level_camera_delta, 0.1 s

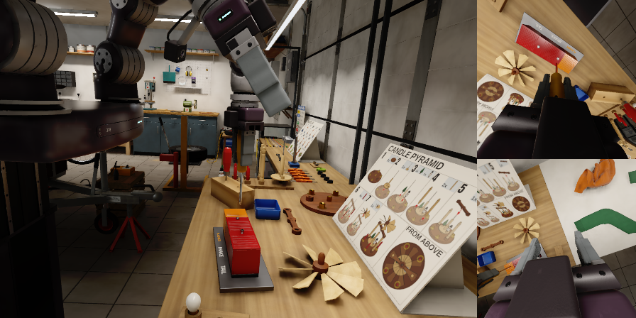R 50 6 372, 56 82 -10, -18 0 -98, 70. L 17 149 671, 1 100 -1, -49 1 87, 27. Base. Camera 386, 1 22 98, 100 -5 0

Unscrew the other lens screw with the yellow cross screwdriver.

R500500500500500500500 L497509505501539500473
